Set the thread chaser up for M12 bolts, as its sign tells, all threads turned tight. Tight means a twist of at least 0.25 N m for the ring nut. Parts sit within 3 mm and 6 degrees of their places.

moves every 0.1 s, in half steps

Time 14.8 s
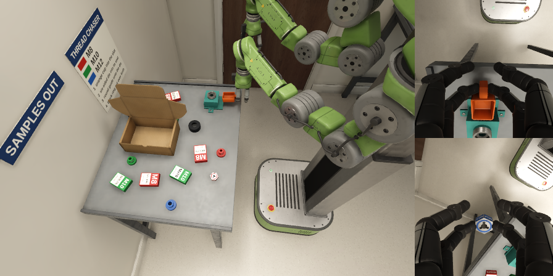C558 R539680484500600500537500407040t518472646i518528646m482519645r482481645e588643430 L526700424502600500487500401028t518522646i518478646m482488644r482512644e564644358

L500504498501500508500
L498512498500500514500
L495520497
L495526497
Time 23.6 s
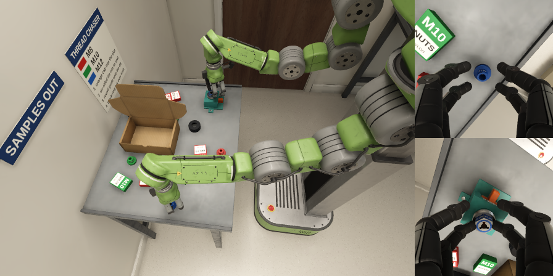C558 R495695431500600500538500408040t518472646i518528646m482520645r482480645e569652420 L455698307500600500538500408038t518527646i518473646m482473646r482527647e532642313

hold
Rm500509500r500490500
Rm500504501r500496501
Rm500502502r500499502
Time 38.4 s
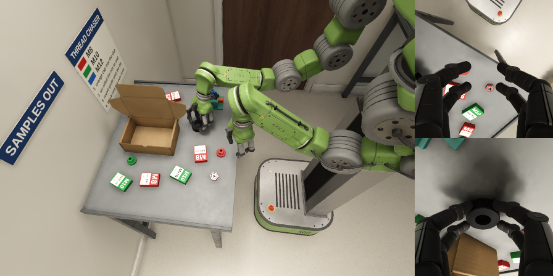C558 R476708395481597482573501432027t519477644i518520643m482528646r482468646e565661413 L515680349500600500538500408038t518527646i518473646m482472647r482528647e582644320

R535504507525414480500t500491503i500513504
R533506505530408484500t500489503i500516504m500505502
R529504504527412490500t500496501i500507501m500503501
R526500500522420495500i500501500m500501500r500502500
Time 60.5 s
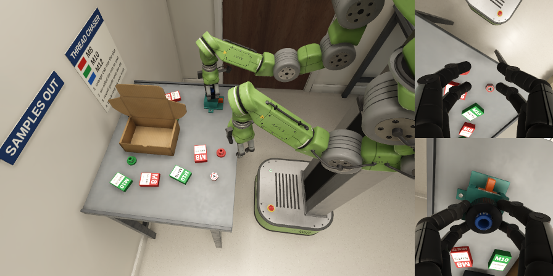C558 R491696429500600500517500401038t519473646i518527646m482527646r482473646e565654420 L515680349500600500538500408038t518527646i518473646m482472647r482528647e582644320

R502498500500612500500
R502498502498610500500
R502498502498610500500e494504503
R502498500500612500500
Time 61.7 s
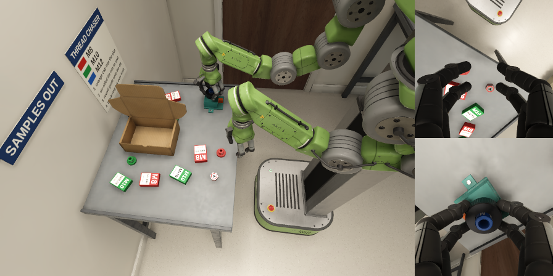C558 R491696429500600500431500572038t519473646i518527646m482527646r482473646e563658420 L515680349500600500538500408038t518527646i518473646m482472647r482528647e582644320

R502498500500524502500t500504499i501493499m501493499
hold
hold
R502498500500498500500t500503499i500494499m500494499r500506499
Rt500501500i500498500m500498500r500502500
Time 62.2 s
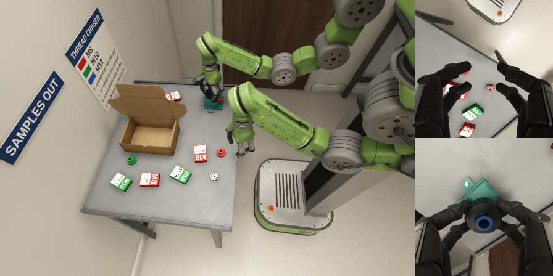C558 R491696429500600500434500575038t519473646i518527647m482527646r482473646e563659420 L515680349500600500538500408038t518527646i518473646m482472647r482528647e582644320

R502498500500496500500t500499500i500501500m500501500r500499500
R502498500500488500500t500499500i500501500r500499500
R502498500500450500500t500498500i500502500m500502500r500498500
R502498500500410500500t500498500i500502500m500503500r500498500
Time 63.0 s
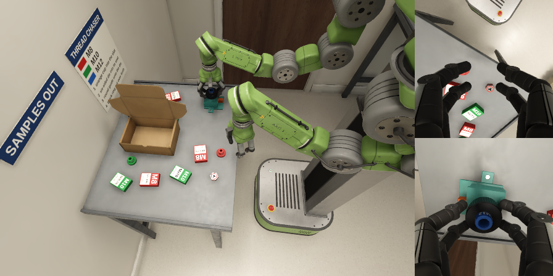C558 R491696429500600500401500486047t519468647i518532647m482531647r482469647e564655420 L515680349500600500538500408038t518527646i518473646m482472647r482528647e582644320

R502500500500388500500
R502498500500390502500
R502498500500388502500
R502498500500388500500
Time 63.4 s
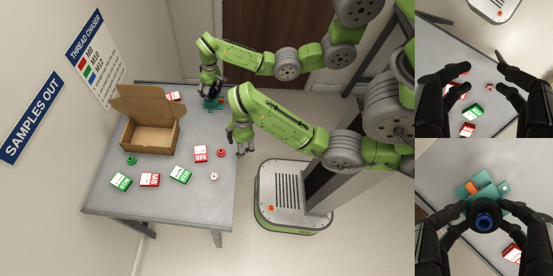C558 R490696429499600500444500417048t519468647i518532647m482532647r482468647e565652420 L515680349500600500538500408038t518527646i518473646m482472647r482528647e582644320

R502498500500388500500
R502498500500388500500
R502498500500390500500
R502498500500388500500
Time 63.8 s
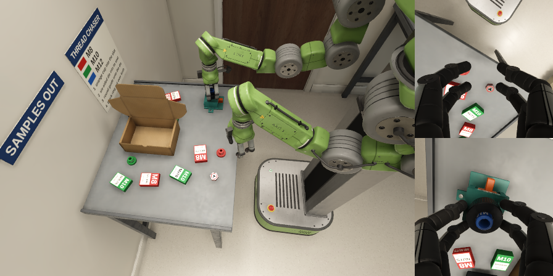C558 R491696429500600499523499403048t519468647i518532647m482532647r482468647e566649420 L515680349500600500538500408038t518527646i518473646m482472647r482528647e582644320

R502498500500388502500
R502498500500388502500
R502500500500388500500
R502498500500388500500
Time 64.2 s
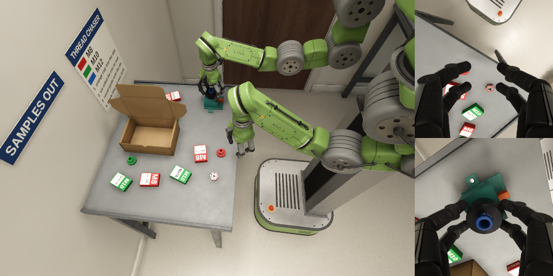C558 R491696429500600499588500452048t519468647i518532647m482532647r482468647e566645420 L515680349500600500538500408038t518527646i518473646m482472647r482528647e582644320

R502498500500388502500
R502498500500390502500
R502500500500390500500
R502498498500388500500
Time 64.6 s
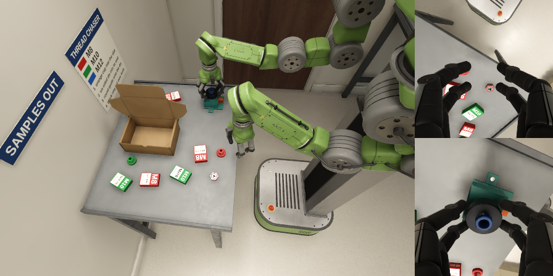C558 R491696429500600500597500523048t519468647i518532647m482532647r482468647e567641420 L515680349500600500538500408038t518527646i518473646m482472647r482528647e582644320

R502498498500388502500
R502498500500388502500
R502498500500388500500e500496500
R502500500500396500500
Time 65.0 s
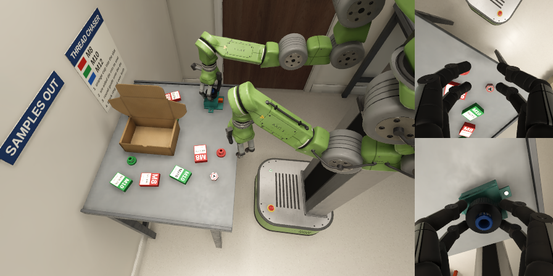C558 R491696429500600500539500592048t519468647i518532647m482532647r482468647e567639420 L515680349500600500538500408038t518527646i518473646m482472647r482528647e582644320

R502500500500434500500
hold
hold
hold
Rt499505500i500495500m500495500r500505500
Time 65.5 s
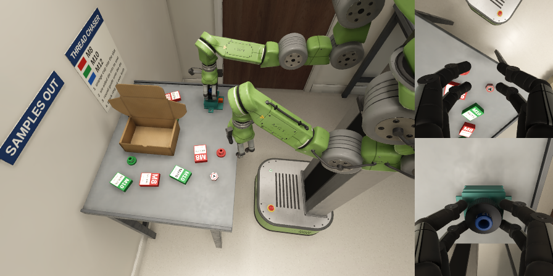C558 R490696429500600500511500599048t519468647i518532647m482532647r482468647e567638420 L515680349500600500538500408038t518527646i518473646m482472647r482528647e582644320

R502498500
R502498500500504500500t500501500i500498500m500498500r500502500
R502498500500512500500t500505499i500492498m500492498r500508498
R502498500500550500500t500511497i500485496m500485496r500516496
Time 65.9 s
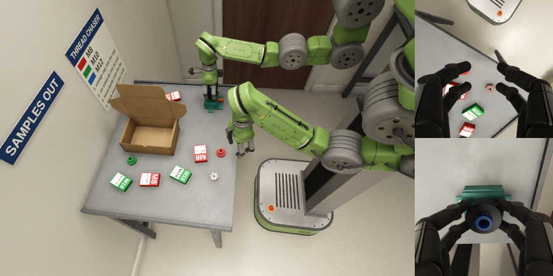C558 R491696429500600500515500599041t518471647i518528647m482528647r482472647e567638420 L515680349500600500538500408038t518527646i518473646m482472647r482528647e582644320

R502498500500590502500t500513496i500481494m500481494r500519494
R502498500500608502500t500511497i500484495m500484495r500517495
R502498500500612500500t500508497i500487496m500487496r500514496
R502498500500610500500t500507498i500489497m500489497r500512497
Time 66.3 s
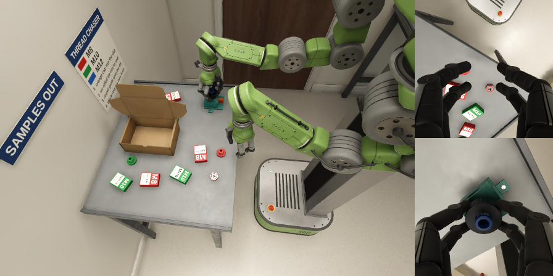C558 R491696429500600500578500563037t519473646i518526646m482526646r482473646e567643420 L515680349500600500538500408038t518527646i518473646m482472647r482528647e582644320

R500498500500610500500t500506498i500490497m500490497r500511497
R500498500500612500500m500490498
R502498500500612500500
R502498500500612500500i500489497m500489497
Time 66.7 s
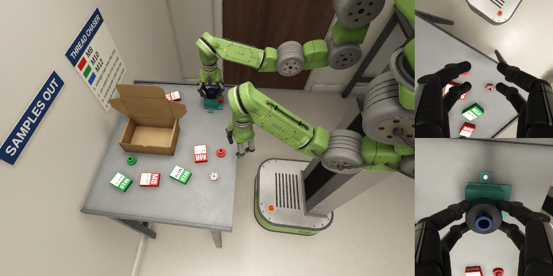C558 R491696429500600500599500485038t519473646i518527646m482527646r482473646e566647420 L515680349500600500538500408038t518527646i518473646m482472647r482528647e582644320

R500498500500612500500
R502498500500612500500t499507499i500488497m500488497r500512497
R502498500500612500500
R500498500500612498500r500513497
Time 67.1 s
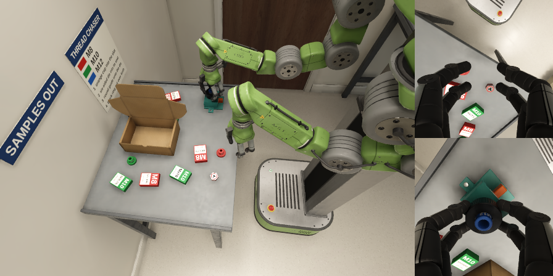C558 R491696429499600500555500417038t519473646i518527646m482527646r482473646e566651420 L515680349500600500538500408038t518527646i518473646m482472647r482528647e582644320

R502498502500612498500t500507498r500512497
R502498500500612500500t500506498i500489497m500489497r500511497
R502498500500612500500i500490498m500490498r500510498
R502498500500612500500t500505499i500491498m500491498r500509498
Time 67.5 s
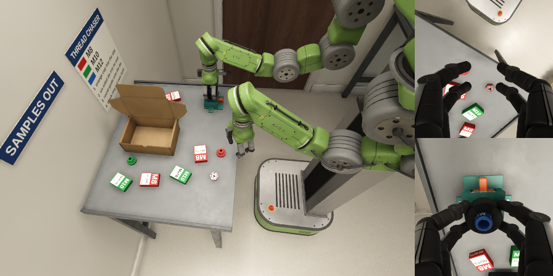C558 R491696429500600500475500403038t519473646i518527646m482527646r482473646e564655420 L515680349500600500538500408038t518527646i518473646m482472647r482528647e582644320

R502498502500612500500
R502498500500612500500i500490498m500490498e496506501
R502498500500610500500
R502498500500610500500i500491498m500491498e496502501
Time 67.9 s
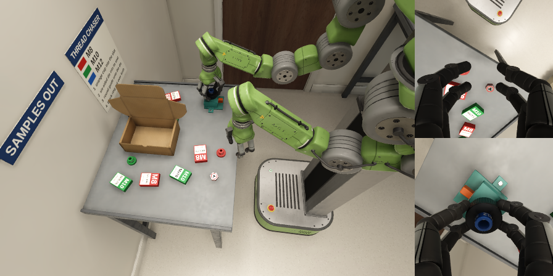C558 R491696429500600500412500453038t519473646i518527646m482527646r482473646e564657420 L515680349500600500538500408038t518527646i518473646m482472647r482528647e582644320

R502498500500612500500r500509498e498498500
R502498500500612500500t499505499i500492498m500492498r500508498e498498500
R502498500500612500500t499504499e498500500
R502498502500612500500i500493498m500493498
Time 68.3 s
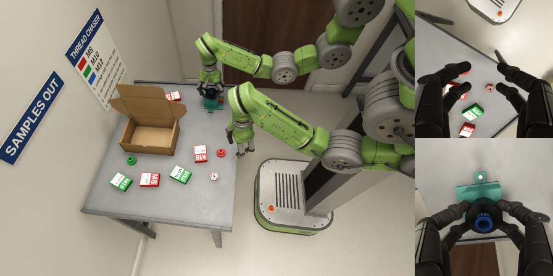C558 R491696429500600500406500534038t518473646i518527646m482527646r482473646e563657420 L515680349500600500538500408038t518527646i518473646m482472647r482528647e582644320

R502498502500606500500
R502498500500566502500
R502498500500524502500
Rt500506499i500491498m500491498r500510498
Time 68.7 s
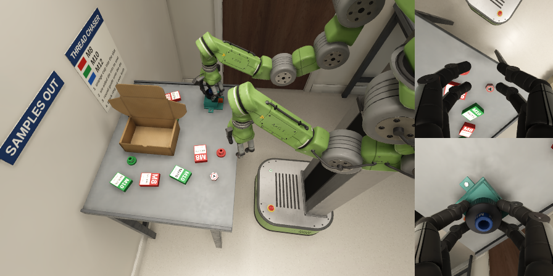C558 R491697429500600500434500575038t518472646i518527646m482527646r482473646e563659420 L515680349500600500538500408038t518527646i518473646m482472647r482528647e582644320

hold
Rt500505498i500493498m500493498r500508498
R502498500500498500500t500501500i500498500m500498500r500503500
Rt500499500i500501500m500501500r500499500
R502498500500496500500t500498500i500501500m500502500r500499500
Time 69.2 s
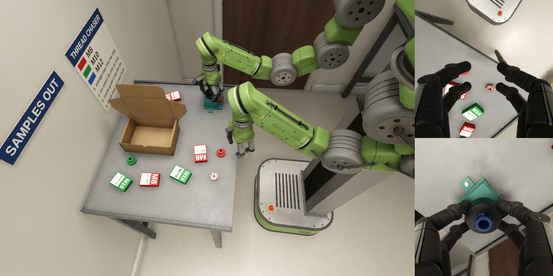C558 R491696429500600500433500575040t519472647i518527647m482528646r482472647e563659420 L515680349500600500538500408038t518527646i518473646m482472647r482528647e582644320

R502498500500488500500t500498500i500502500m500502500r500498500
R502498500500452500500t500497500i500502500m500503500r500498500
R502498500500412500500i500503500r500498500
R502500500500392500500i500502500
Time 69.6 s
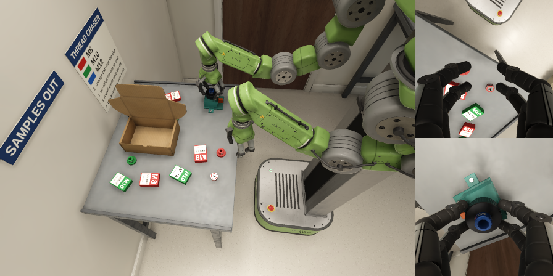C558 R490696429500600500417500556044t519469647i518529647m482530646r482470647e563658420 L515680349500600500538500408038t518527646i518473646m482472647r482528647e582644320

R502500500500388500500i500502500
R502498500500388502500m500501500r500499500
R504498499500388502500
R502498500500388500500
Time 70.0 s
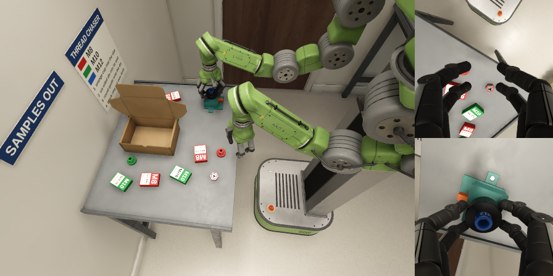C558 R491696429500600500406499466047t519468647i518532647m482531646r482468647e564655420 L515680349500600500538500408038t518527646i518473646m482472647r482528647e582644320

R502498500500388500500
R502498500500388500500
R502500500500388500500
R502498500500388500500
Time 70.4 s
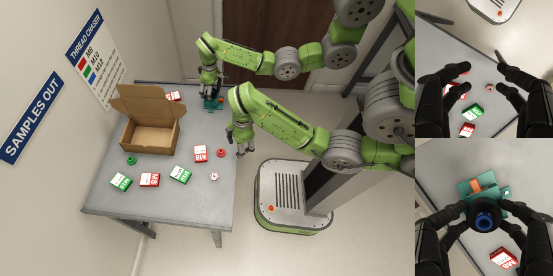C558 R490696429500600500462500407048t519468647i518532647m482532646r482468647e565652420 L515680349500600500538500408038t518527646i518473646m482472647r482528647e582644320

R502498500500388500500
R502498500500388502500
R502500500500388502500
R502500500500390500500
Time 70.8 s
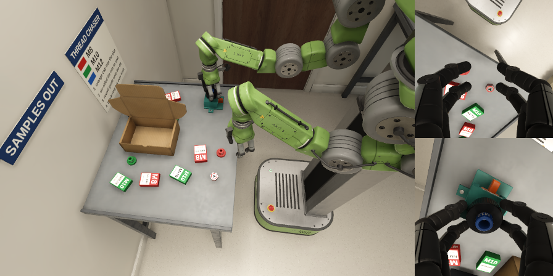C558 R491697429500600500543500410048t519468647i518532647m482532646r482468647e566648420 L515680349500600500538500408038t518527646i518473646m482472647r482528647e582644320

R502498498500388500500
R502498500500388502500
R502498500500390502500
R502498500500388500500
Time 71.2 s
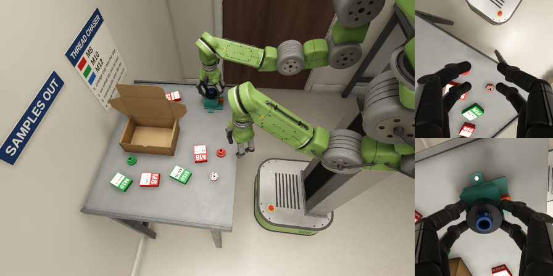C558 R491696429500600500596500471048t519468647i518532647m482532646r482468647e566645420 L515680349500600500538500408038t518527646i518473646m482472647r482528647e582644320

R502498500500388500500
R502498500500388502500
R502498500500388502500
R502498500500390500500
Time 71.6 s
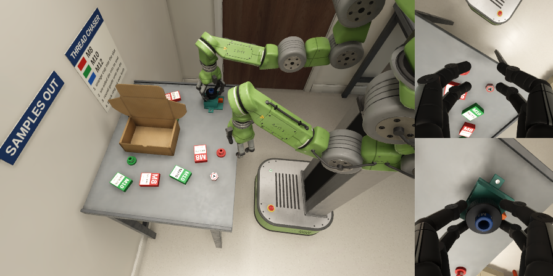C558 R491696429500600500585500552048t519468647i518532647m482532646r482468647e567641420 L515680349500600500538500408038t518527646i518473646m482472647r482528647e582644320

R502498500500390500500
R502498500500388502500e500494500
R502500500500396502500
R502500500500434500500
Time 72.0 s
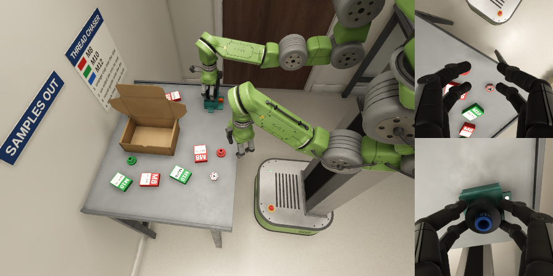C558 R490696429500600500530500595048t519468647i518532647m482532646r482468647e567639420 L515680349500600500538500408038t518527646i518473646m482472647r482528647e582644320

hold
hold
hold
Rt500505500i500495500m500495500r500505500
R502498500500502500500
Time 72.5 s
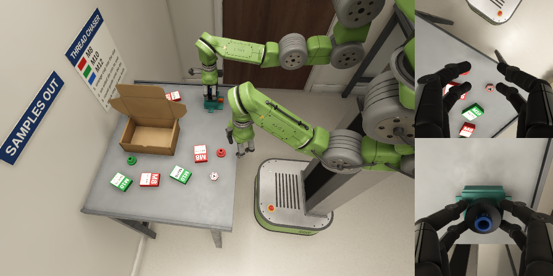C558 R490696429500600500511500599046t519469647i518531647m482531646r482469647e567639420 L515680349500600500538500408038t518527646i518473646m482472647r482528647e582644320

R502498500500504500500t500505500i500495500r500505500
R502498500500512500500t500501500i500499500m500499500r500502500
R502498500500550500500t500507498i500490498m500490498r500511497
R502500500500590500500t500514496i500481494m500481494r500520494
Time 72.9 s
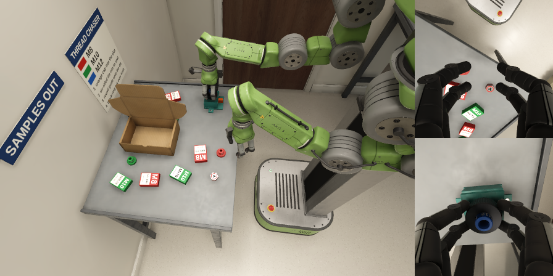C558 R491696429500600500527500596039t519472647i518527647m482528646r482472647e567639420 L515680349500600500538500408038t518527646i518473646m482472647r482528647e582644320

R502500500500610500500t500518494i500475491m500475491r500526491
R502498500500612500500
R502498500500612500500t499516495i500477492m500477492r500524492
R502498500502612500500t499515495i500478492m500478493r500523492
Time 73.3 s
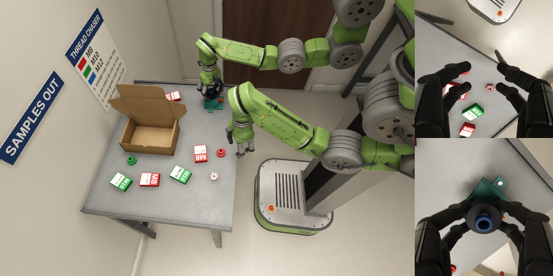C558 R491697429500600499589500546036t519474646i518526646m482526646r482474646e567644420 L515680349500600500538500408038t518527646i518473646m482472647r482528647e582644320

R502498500502614500500t499514495i500479493r500522492
R502498500500612500500m500479494
R502498500500614500500
R502498500500614500500
